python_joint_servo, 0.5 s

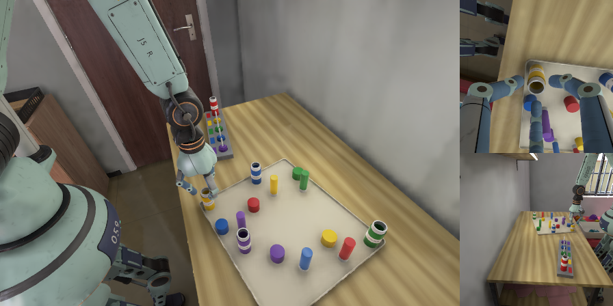R joints -3 27 135 -2 13 15, 335 20 86, 0 0 -100, 98 -17 0, 43, tips 0 -29 147, 26 14 147, -26 15 146. Torso joints 310. Base. Camera 328 -394 551, 16 74 -66, 95 -30 -11
arm.servo_j([-0.059, 0.471, 2.349, -0.034, 0.230, 0.267])
arm.gripper.move(0.043)
arm.move_thumb(0.000, -0.029, 0.147)
arm.move_index(0.026, 0.014, 0.147)
arm.move_middle(-0.026, 0.015, 0.146)
torso.move(0.310)
base.move(0.000, 0.000, 0.000)

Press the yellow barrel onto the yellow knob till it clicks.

arm.servo_j([-0.058, 0.557, 2.338, -0.050, 0.153, 0.284])
arm.gripper.move(0.024)
arm.move_thumb(0.000, -0.018, 0.147)
arm.move_index(0.017, 0.010, 0.147)
arm.move_middle(-0.019, 0.011, 0.147)
